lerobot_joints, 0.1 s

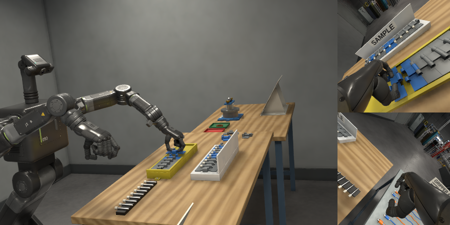R joints 93 55 -65 70 79 -78 4, 601 -401 231, 0 0 -100, 99 17 0, 21, tips 17 22 106, 17 73 107, 6 44 74, -10 40 66, -22 39 60. L joints 103 52 -115 92 65 -45 54, 587 289 43, 2 -2 -100, -100 1 -2, 8, tips 18 -30 107, 19 -62 108, 6 -45 63, -10 -43 56, -22 -42 51. Torso joints 292. Base. Camera 1253 -1412 580, -37 91 -18, 93 35 -11
{"right_j1.pos": 93.5, "right_j2.pos": 54.7, "right_j3.pos": -65.0, "right_j4.pos": 70.4, "right_j5.pos": 78.8, "right_j6.pos": -77.6, "right_j7.pos": 3.9, "right_grip.pos": 22, "right_thumb_x.pos": 16.9, "right_thumb_y.pos": 21.6, "right_thumb_z.pos": 106.2, "right_index_x.pos": 16.6, "right_index_y.pos": 72.7, "right_index_z.pos": 107.3, "right_middle_x.pos": 6.0, "right_middle_y.pos": 43.6, "right_middle_z.pos": 74.1, "right_ring_x.pos": -9.7, "right_ring_y.pos": 40.0, "right_ring_z.pos": 66.1, "right_little_x.pos": -21.5, "right_little_y.pos": 39.4, "right_little_z.pos": 59.9, "left_j1.pos": 102.5, "left_j2.pos": 52.1, "left_j3.pos": -114.6, "left_j4.pos": 92.2, "left_j5.pos": 65.0, "left_j6.pos": -45.4, "left_j7.pos": 54.4, "left_grip.pos": 9, "left_thumb_x.pos": 17.8, "left_thumb_y.pos": -30.3, "left_thumb_z.pos": 106.6, "left_index_x.pos": 18.5, "left_index_y.pos": -62.1, "left_index_z.pos": 108.2, "left_middle_x.pos": 6.0, "left_middle_y.pos": -45.2, "left_middle_z.pos": 62.7, "left_ring_x.pos": -10.0, "left_ring_y.pos": -43.3, "left_ring_z.pos": 55.7, "left_little_x.pos": -22.1, "left_little_y.pos": -42.2, "left_little_z.pos": 50.6, "t1.pos": 292.3, "forward.pos": 0.0, "left.pos": 0.0, "turn_left.pos": 0.0}

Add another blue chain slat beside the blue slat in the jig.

{"right_j1.pos": 93.5, "right_j2.pos": 54.7, "right_j3.pos": -65.0, "right_j4.pos": 70.4, "right_j5.pos": 78.8, "right_j6.pos": -77.6, "right_j7.pos": 3.9, "right_grip.pos": 23, "right_thumb_x.pos": 16.9, "right_thumb_y.pos": 21.4, "right_thumb_z.pos": 106.3, "right_index_x.pos": 16.8, "right_index_y.pos": 73.0, "right_index_z.pos": 107.1, "right_middle_x.pos": 6.0, "right_middle_y.pos": 44.3, "right_middle_z.pos": 74.1, "right_ring_x.pos": -9.7, "right_ring_y.pos": 40.0, "right_ring_z.pos": 66.6, "right_little_x.pos": -21.2, "right_little_y.pos": 39.6, "right_little_z.pos": 59.4, "left_j1.pos": 101.6, "left_j2.pos": 52.0, "left_j3.pos": -114.6, "left_j4.pos": 91.8, "left_j5.pos": 64.1, "left_j6.pos": -44.6, "left_j7.pos": 54.9, "left_grip.pos": 0, "left_thumb_x.pos": 17.7, "left_thumb_y.pos": -36.4, "left_thumb_z.pos": 103.2, "left_index_x.pos": 19.5, "left_index_y.pos": -53.4, "left_index_z.pos": 104.2, "left_middle_x.pos": 6.0, "left_middle_y.pos": -45.3, "left_middle_z.pos": 62.6, "left_ring_x.pos": -10.2, "left_ring_y.pos": -43.5, "left_ring_z.pos": 55.6, "left_little_x.pos": -21.7, "left_little_y.pos": -42.2, "left_little_z.pos": 50.5, "t1.pos": 292.3, "forward.pos": -0.1, "left.pos": -0.1, "turn_left.pos": 0.0}
